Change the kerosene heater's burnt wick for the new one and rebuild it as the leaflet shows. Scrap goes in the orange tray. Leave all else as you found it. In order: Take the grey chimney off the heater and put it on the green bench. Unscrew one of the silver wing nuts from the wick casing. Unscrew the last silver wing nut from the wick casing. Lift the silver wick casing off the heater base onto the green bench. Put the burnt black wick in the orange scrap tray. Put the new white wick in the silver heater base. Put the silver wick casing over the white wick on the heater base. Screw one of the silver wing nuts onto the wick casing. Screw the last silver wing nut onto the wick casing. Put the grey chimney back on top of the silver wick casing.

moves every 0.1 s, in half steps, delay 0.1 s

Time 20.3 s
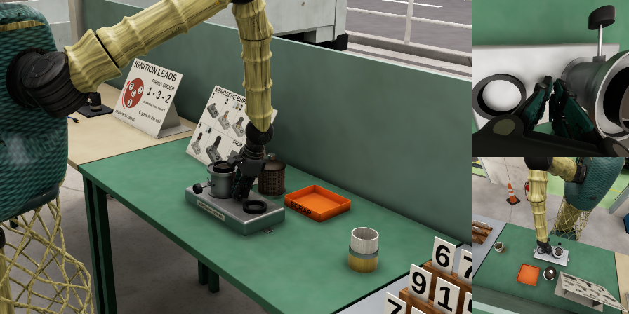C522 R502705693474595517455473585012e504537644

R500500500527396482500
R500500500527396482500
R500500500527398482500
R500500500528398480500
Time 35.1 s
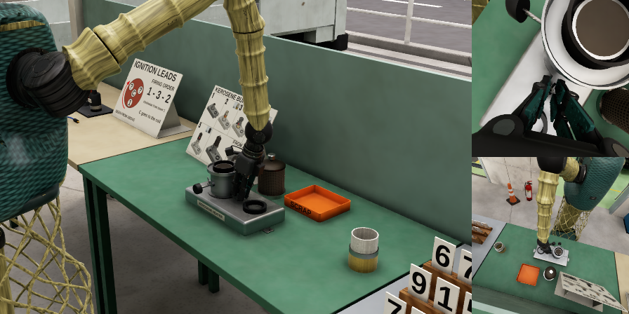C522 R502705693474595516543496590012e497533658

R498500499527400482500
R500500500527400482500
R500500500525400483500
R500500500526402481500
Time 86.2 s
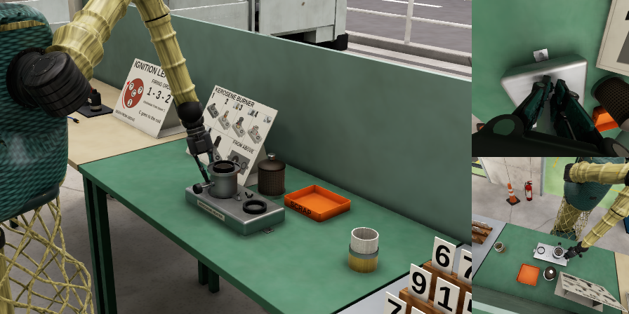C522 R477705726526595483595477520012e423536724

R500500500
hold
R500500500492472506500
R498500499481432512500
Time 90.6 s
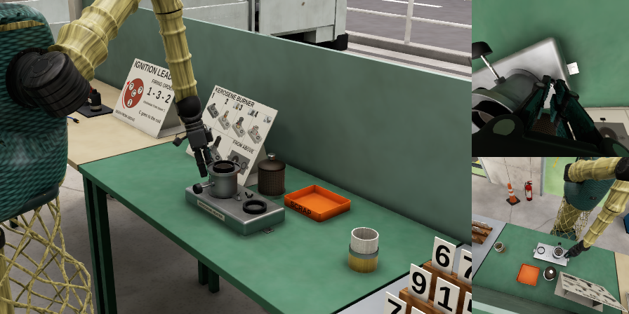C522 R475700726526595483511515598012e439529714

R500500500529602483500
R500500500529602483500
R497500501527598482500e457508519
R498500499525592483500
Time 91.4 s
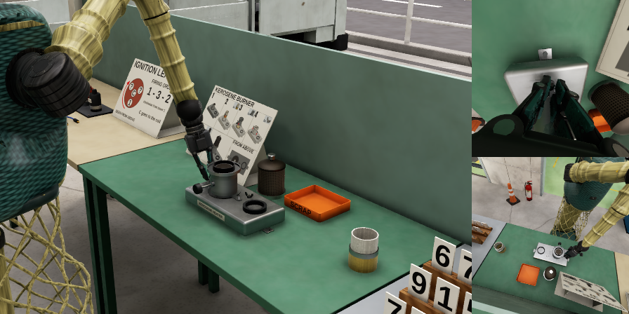C522 R476704725526595483593480530012e423534723

hold
hold
hold
hold
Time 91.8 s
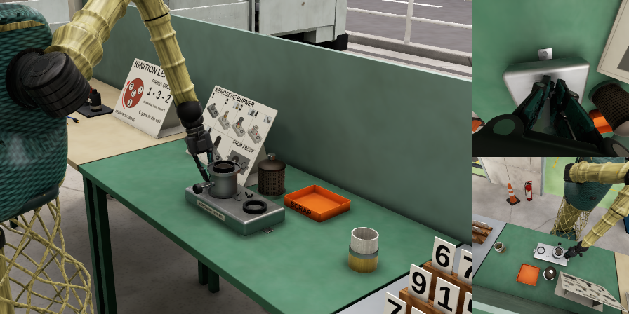C522 R476704725526595483593480529012e424535723

R502500501
R502500501
R502500501
hold
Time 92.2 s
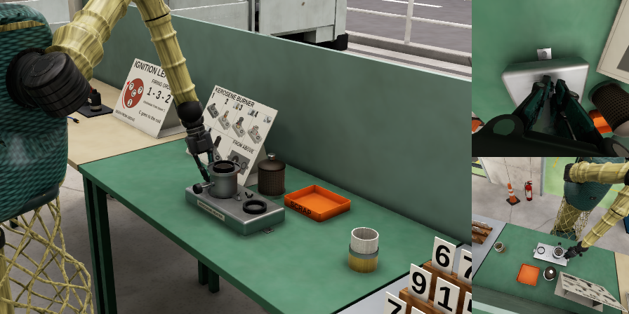C522 R477704725526595483593480530012e424536723

hold
hold
R500500500489462507500e520494492
R500500500481426512500
R500500500476412515500
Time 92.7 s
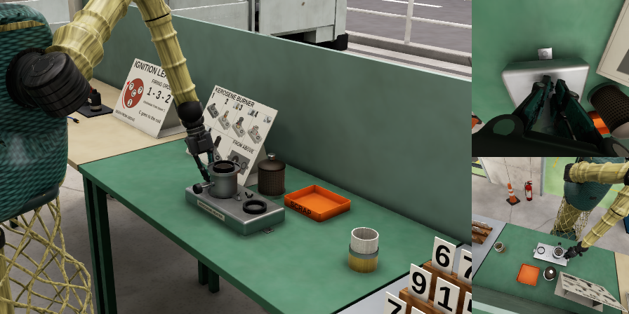C522 R477704725526595483590483540012e425535723

R500500500476418515500e538492481
R502498501486448510500
hold
R500500500500498500500
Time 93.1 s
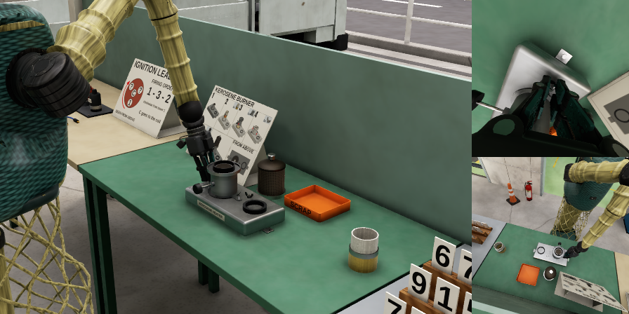C522 R477704725525595483555500583012e433533719

R497500501501500498488
hold
hold
hold
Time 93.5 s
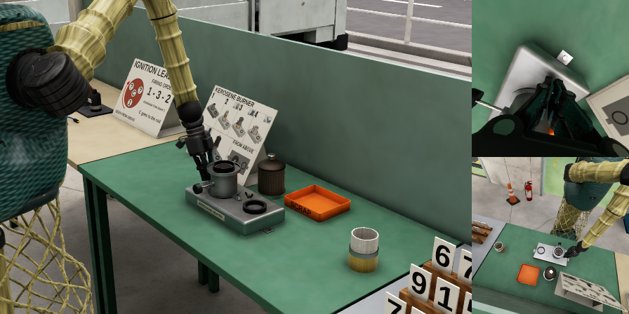C522 R476704725526595483555499583002e431534720

hold
hold
R504496501
R504492499
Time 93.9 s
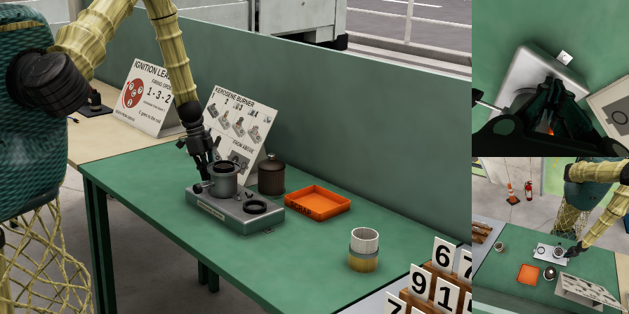C522 R476704725526595483555500583002e432534720

hold
hold
R502498501
hold
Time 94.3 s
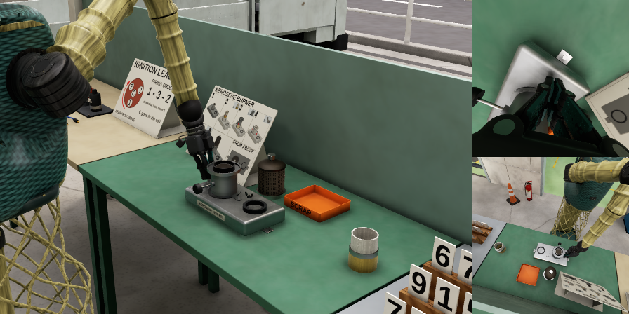C522 R476704725526595484555500583002e432533719

R502498501498502499514
R502502501500502500506
hold
R496490501
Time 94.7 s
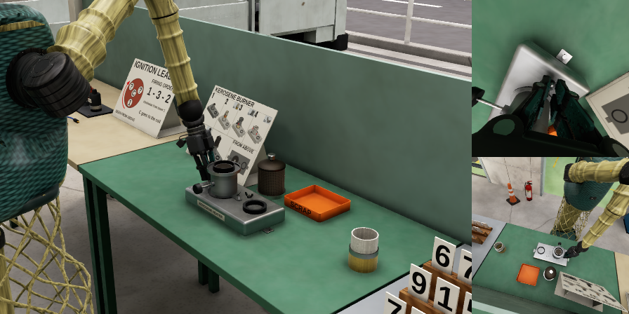C522 R477704725525595483556500583012e433533719

R492474504
R492478504
hold
hold
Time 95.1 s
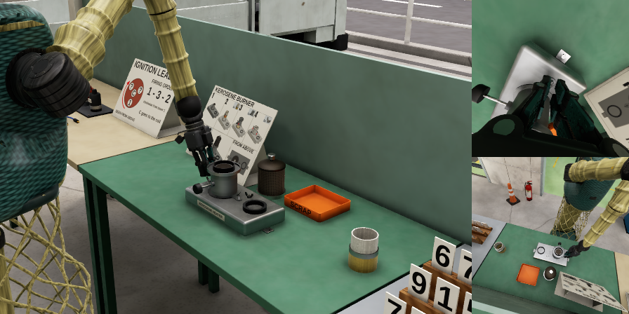C522 R476700726526595483556499583012e431530718

hold
R503508499
R503518497
R505520498
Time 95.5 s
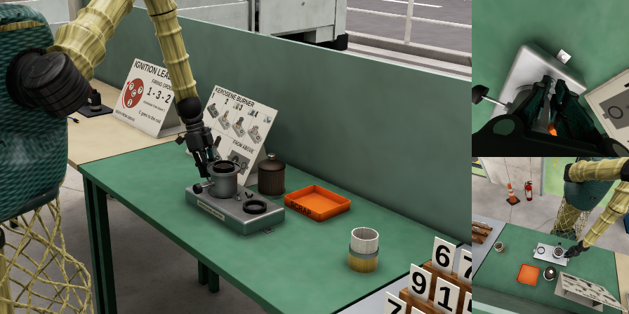C522 R476702726526595483556500583012e431531718

R505514498497492501500
R503506499487458506500e523502493
R501502498478422514500
R500500500473404516500e554494472
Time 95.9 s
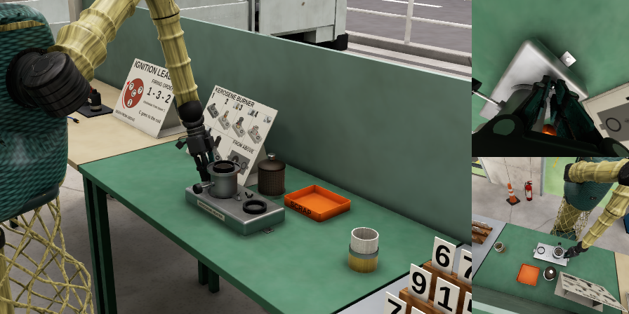C522 R477704725526595483528510595012e437533717

R500502500473400516500
R500500500473400518500
R500498500473400518500e573498460
R500500500473400518500
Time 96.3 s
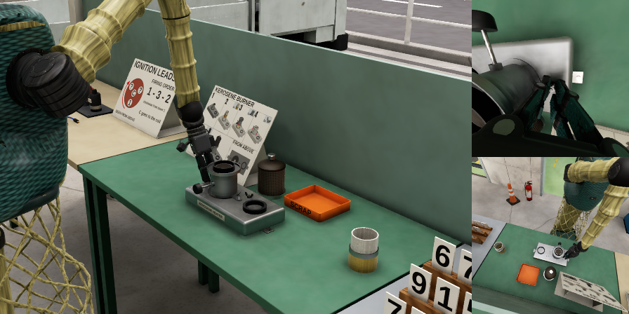C522 R477704725526595483454528585012e450532710

R500502500473402518500e566506462
R499500502473402516500e562508460
R499498502473400516500
R498498499473400518500
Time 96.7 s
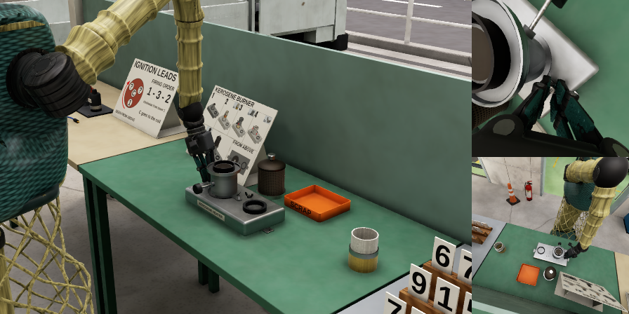C522 R477704726526595483408530524012e463534702

R500500500473400518500e547512470
R501502498473400518500
R500502500473400518500e538514475
R500500500473400516500e534512476
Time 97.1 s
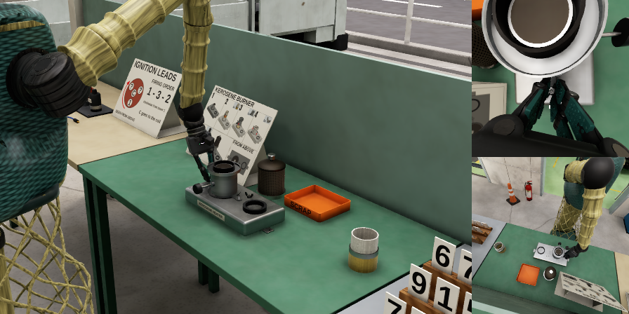C522 R477705725525595483415514450012e472536696

R500498500474408514500
R498500499484442509500
R497500501494478504500
hold
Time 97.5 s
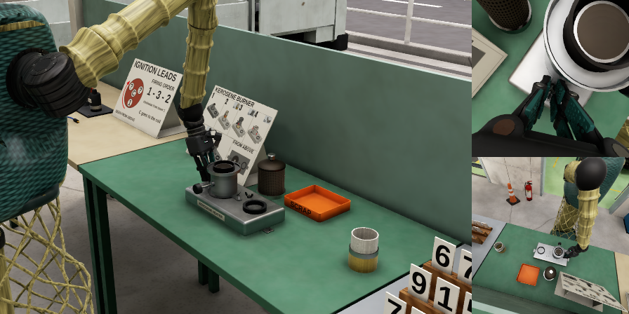C522 R477704725526595483444501417012e475537693

R500498500500502500488
hold
hold
hold
